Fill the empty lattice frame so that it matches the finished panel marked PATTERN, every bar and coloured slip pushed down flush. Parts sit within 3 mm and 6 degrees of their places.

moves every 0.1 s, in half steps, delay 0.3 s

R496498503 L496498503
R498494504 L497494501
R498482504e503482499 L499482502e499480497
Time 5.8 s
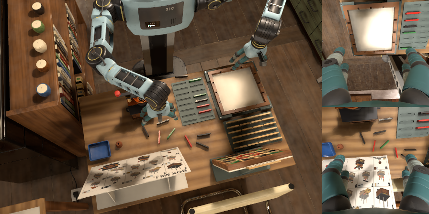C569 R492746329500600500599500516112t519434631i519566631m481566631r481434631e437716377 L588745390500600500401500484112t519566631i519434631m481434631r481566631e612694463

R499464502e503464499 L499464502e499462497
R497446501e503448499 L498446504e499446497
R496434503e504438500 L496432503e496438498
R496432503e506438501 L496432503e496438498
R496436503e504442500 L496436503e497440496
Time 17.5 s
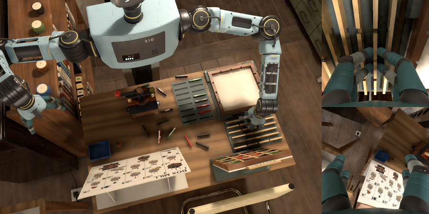C569 R389722323500600500573500568112t519434631i519566631m481566631r481434631e346701377 L602806341500600500478500598003t519509632i519490632m481490631r481510631e598714408

Li500542463m500540466r500460466
Lt500472481r500461467
hold
hold
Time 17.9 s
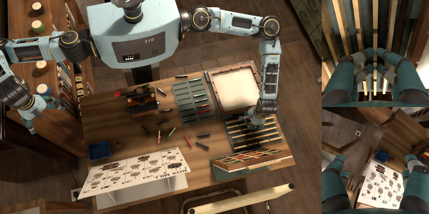C569 R389722323500600500573500568112t519434631i519566631m481566631r481434631e346701377 L602806341500600500478500598000t519508630i519492631m481492630r481508630e598714408

L499482502
L500462504
L496440518
L490428539
L482432578
L473446615
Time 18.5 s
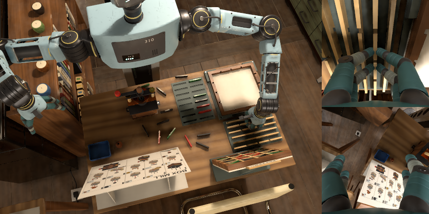C569 R389722323500600500573500568112t519434631i519566631m481566631r481434631e346701377 L602803341500600500478500598000t519508630i519492631m481492630r481508630e598713409

L467466644
L463484658
L461494664
L459498663e443420606
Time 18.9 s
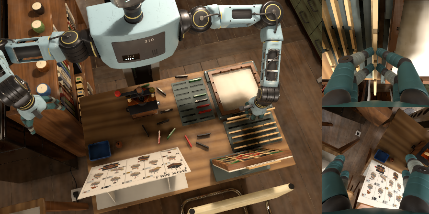C569 R389722323500600500573500568112t519434631i519566631m481566631r481434631e346701377 L600793351501600499478501598000t519508630i519492631m481492630r481508630e598705421

L459500663e435422594
L460504654e431428584
L468518626
L476530591t500473482
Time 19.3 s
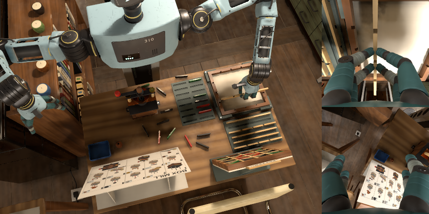C569 R389722323500600500573500568112t519434631i519566631m481566631r481434631e347701376 L594791377501600499478501598000t519508630i519492631m481492630r481508630e591692440

L487530551
L494522525
L499512509503500499500
hold
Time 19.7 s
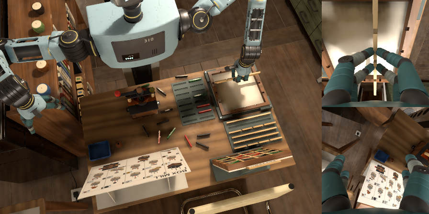C569 R388722323500600500573500568112t519434631i519566631m481566631r481434631e347701376 L589793398501600499478501598000t519507630i519492631m481492630r481508630e582682450

hold
hold
hold
L500502500
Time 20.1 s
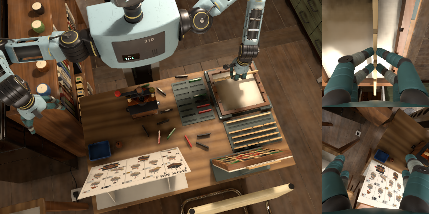C569 R389722323500600500573500568112t519434631i519566631m481566631r481434631e347701377 L588796401501600500478500598000t519508630i519492631m481492630r481508630e583683450

L497506501
L497510501
L497514501
L500514500
L502514501
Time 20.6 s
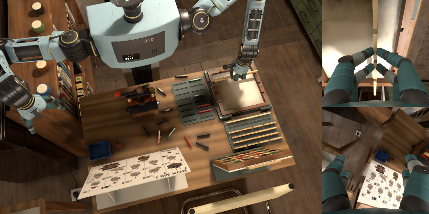C569 R389722323500600500573500568112t519434631i519566631m481566631r481434631e346701377 L588797401501600501478500598000t519508630i519492631m481492630r481508630e583683450

L500514500
L501514503
L501512503t500473483i500542462
L499510502
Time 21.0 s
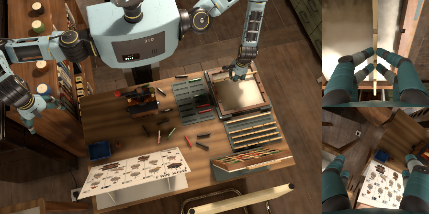C569 R389722323500600500573500568112t519434631i519566631m481566631r481434631e346701377 L588799401501600500478500598000t519508630i519492631m481492630r481508630e584684449

L498510499
L498510499
L500514500
L502516501
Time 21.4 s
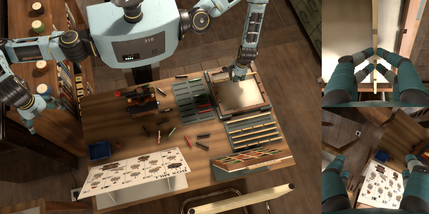C569 R389722323500600500573500568112t519434631i519566631m481566631r481434631e346701377 L588801401500600500478500598000t519507630i519492631m481492630r481508630e585685448

L502500501500500500500t500472481i500541464
hold
hold
hold
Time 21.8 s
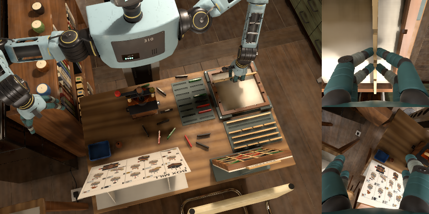C569 R388722323500600500573500568112t519434631i519566631m481566631r481434631e347700377 L588801401500600500478500598000t519507630i519492631m481492630r481508630e585685447

hold
hold
hold
L502502501
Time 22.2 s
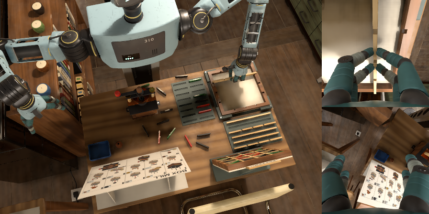C569 R389722323500600500573500568112t519434631i519566631m481566631r481434631e347701377 L588801401500600500478500598000t519507630i519492631m481492630r481508630e585685448

L502504501
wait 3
L502504501501500498500
L500502500
hold
L502500501
L501498503
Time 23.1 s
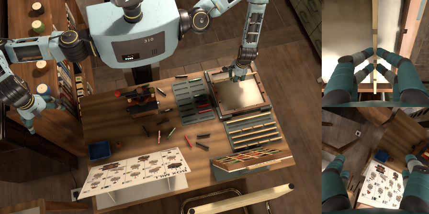C569 R388722323500600500573500568112t519434631i519566631m481566631r481434631e346701377 L588801401500600500478500598000t519507630i519492631m481492630r481508630e585685448

hold
L499502502
L499504502
hold
L499504502
hold
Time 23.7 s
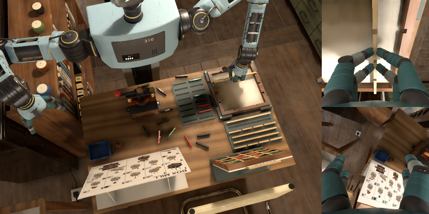C569 R389722323500600500573500568112t519434631i519566631m481566631r481434631e347701377 L588801401500600501478499598000t519507630i519492631m481492630r481508630e585685448

hold
L502502501
L503500502
hold
L503498499
L501500498
L501502498
hold
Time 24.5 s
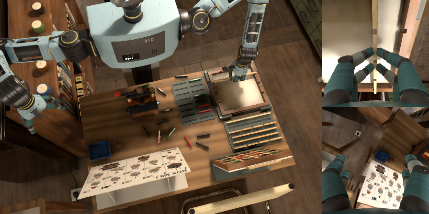C569 R389722323500600500573500568112t519434631i519566631m481566631r481434631e346701377 L588801402500600501478499598000t519507629i519492631m481492630r481508630e585685448

L500504500
L500504500
L500506500
L499506502
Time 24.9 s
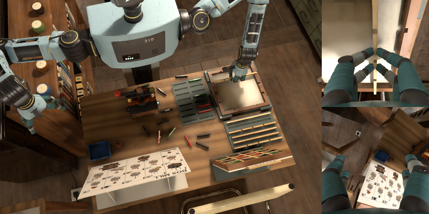C569 R389722323500600500573500568112t519434631i519566631m481566631r481434631e347701377 L588801401500600501478499598000t519507629i519492631m481492630r481508630e586685447

L499506502499500497500
L499506502
L500508500500500496500
L500510500500500496500
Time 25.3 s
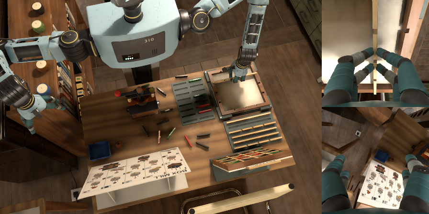C569 R389722323500600500573500568112t519434631i519566631m481566631r481434631e347701377 L588802401500600501478499598000t519507630i519492631m481492630r481508630e586686447

L499510502500502496500
L499510502500502496500
L499508502501502494500
L500508500501500494500
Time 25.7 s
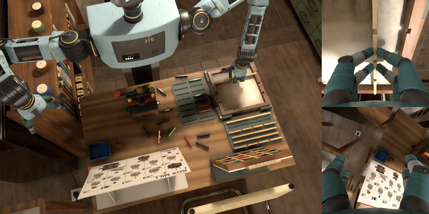C569 R389722323500600500573500568112t519434631i519566631m481566631r481434631e346701377 L589803401503600501478500598000t519507630i519492631m481492630r481508630e587687446

L500510500499500494500
L500510500499500494500
L500512500499500497500
L502512501500500500500
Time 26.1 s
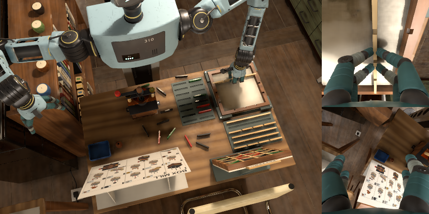C569 R389722323500600500573500568112t519434631i519566631m481566631r481434631e346701377 L588804401506600501479500598000t519507629i519492631m481492630r481508630e587688445

L503510502500498504500
L503508502499500506500
L503508502499500506500
L502506501497502505500
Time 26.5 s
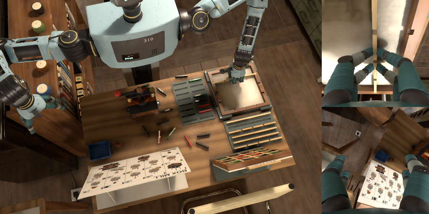C569 R388722323500600500573500568112t519434631i519566631m481566631r481434631e347700377 L588805401507600500479501598000t519507629i519491631m481492630r481508630e587688445

L502502501500500500500
hold
hold
hold
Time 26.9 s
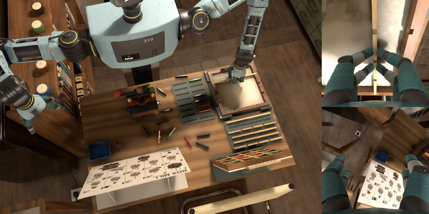C569 R388722323500600500573500568112t519434631i519566631m481566631r481434631e346701377 L588805401503600499479502598000t519507629i519491631m481492630r481508630e587687446

hold
L502500501
hold
hold
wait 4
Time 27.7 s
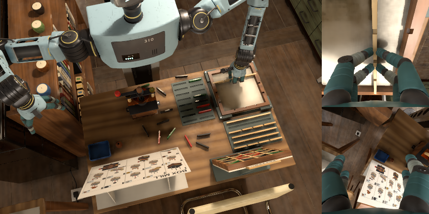C569 R389722323500600500573500568112t519434631i519566631m481566631r481434631e346701377 L589804401504600500479501598000t519507629i519491631m481491630r481508630e587687446

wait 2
Lt500485492i500525485m500523486r500477487
Lt500499500i500499500m500499500r500499500
Lt500502500i500498500m500498500r500502500
Lt500504500i500496500m500496500r500504500
Lt500504500m500497500r500504500
Lt500503500i500498500
Lt500503501i500497500m500498500r500503500
Lt500503501i500497500m500498500r500503501
Lt500503501m500498500r500503501
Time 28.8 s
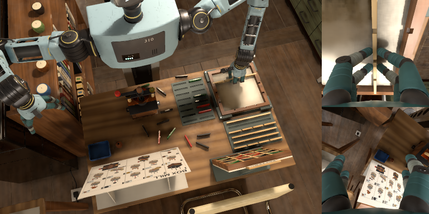C569 R389722323500600500573500568112t519434631i519566631m481566631r481434631e347701377 L589805401504600500479501598009t519511630i519487631m481487631r481512630e587687446

Lt500503501
Lr500502500
Lm500499500
Lr500501500
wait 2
L501482498
L501464491
L507448462
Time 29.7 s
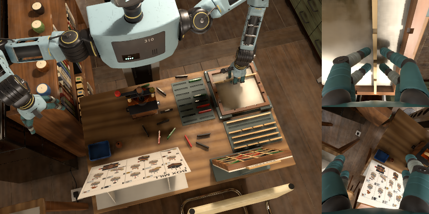C569 R389722323500600500573500568112t519434631i519566631m481566631r481434631e347701377 L589805401504600500479501598017t519516631i519484631m481484631r481516631e587687446

L514446429t500496500i500504500m500504500r500496500
L524456390499500502500t500492497i500512495m500510496r500489496
L531472364501500503500t500497500i500504500m500504500r500496500
L532486346500500504500t500492496i500513494m500512495r500488495
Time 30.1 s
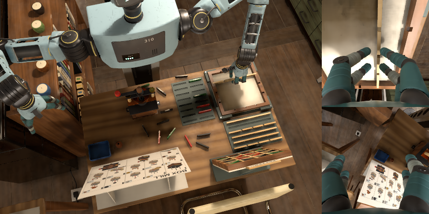C569 R389722323500600500573500568112t519434631i519566631m481566631r481434631e347701377 L589799398504600500479501598017t519516631i519484631m481484631r481516631e586685447

L533494337500498504500t500502501i500497502m500498502r500503502
L532496336t500495498i500508497m500507497r500492497
L532496336499498502500t500504503i500494503m500495503r500505503
L531498338t500503502r500504502
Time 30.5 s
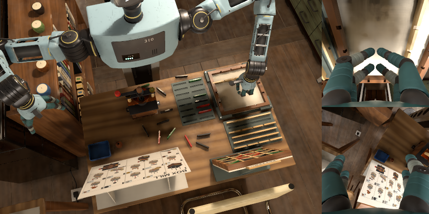C569 R389722323500600500573500568112t519434631i519566631m481566631r481434631e346701377 L594794376502600500479500598000t519509629i519493628m481493628r481507629e591692439

L531504345499500502500
L524516374
L517530412e494540419
L509528451
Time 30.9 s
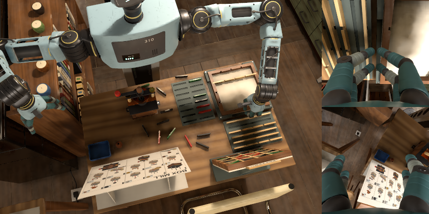C569 R389722323500600500573500568112t519434631i519566631m481566631r481434631e346701377 L600794350500600501478499597006t519512631i519490630m481490631r481510631e598705421

L505520480
hold
hold
hold
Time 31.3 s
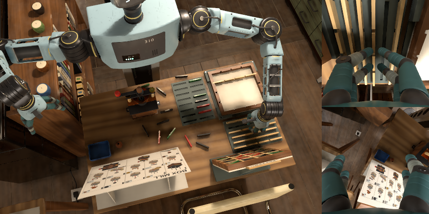C569 R389722322500600500573500568112t519434631i519566631m481566631r481434631e346701377 L603798335499600501478499597008t519512631i519488631m481488631r481512631e597714406

hold
L503508502
L507514504
L507518504
L505520503
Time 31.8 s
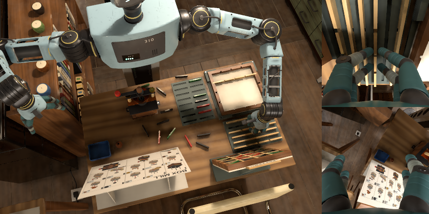C569 R389722323500600500573500568112t519434631i519566631m481566631r481434631e346701377 L603799334500600500478500597008t519512631i519488631m481488631r481512631e597714405

L502522501497500501500
L500524500
L499522502
L499518502
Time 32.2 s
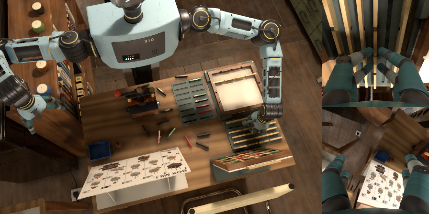C569 R389722323500600500573500568112t519434631i519566631m481566631r481434631e346701377 L604802335500600501478499597008t519512631i519488631m481488631r481512631e597715404

hold
hold
hold
Lt500494500i500505500m500505500r500495500
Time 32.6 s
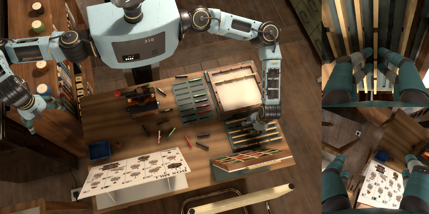C569 R389722323500600500573500568112t519434631i519566631m481566631r481434631e346701377 L604805335500600500478500597008t519512631i519488631m481488631r481512631e597716403

L499500502
Lt500494500i500505500m500506500r500495500
Lt500493496i500510495m500510495r500490495
Lt500482489i500528483m500528483r500473483
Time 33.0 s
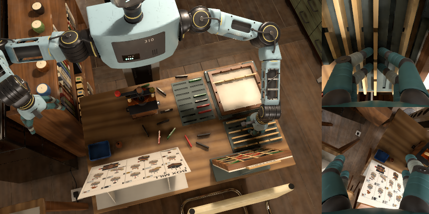C569 R389722323500600500573500568112t519434631i519566631m481566631r481434631e346701377 L604806335500600499478500597005t519510632i519489631m481489631r481511631e597717403

Lt500472480i500540467m500540467r500460468
Lt500470479i500542463m500542463r500458464
Lt500471480r500459465
Li500541464
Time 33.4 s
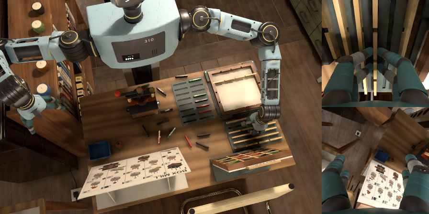C569 R389722323500600500573500568112t519434631i519566631m481566631r481434631e346701377 L604806335500600499478500598002t519508631i519491631m481491631r481509631e597717403

Lm500541464
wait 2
L501478503
L499458506
L494434525
L489426552
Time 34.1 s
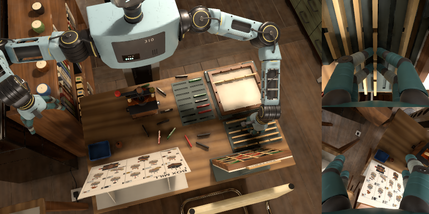C569 R389722323500600500573500568112t519434631i519566631m481566631r481434631e346701377 L604806335500600499478500598000t519507630i519492631m481492631r481508631e597716403

L478434595
L469452634
L463472661
L460486673
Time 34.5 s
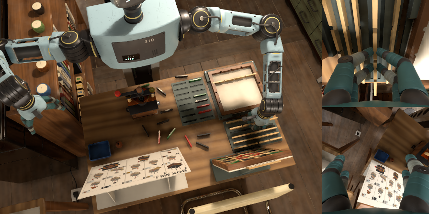C569 R389722323500600500573500568112t519434631i519566631m481566631r481434631e346701377 L603795341500600499478501597000t519507630i519491631m481492631r481508631e598710413

R499500502 L458496677e457418617
L458506669503500502500t500472481e450422606
L464520638e459444573
L473534601e474468542
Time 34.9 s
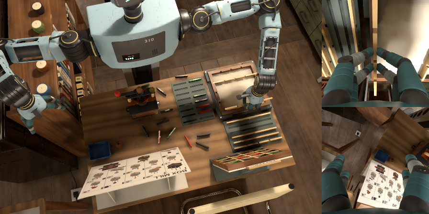C569 R389722323500600500573500568112t519434631i519566631m481566631r481434631e347701377 L598792364501600498478502598000t519507630i519491631m481492631r481508631e596700429

L484534560
L494524529
L498512511
hold
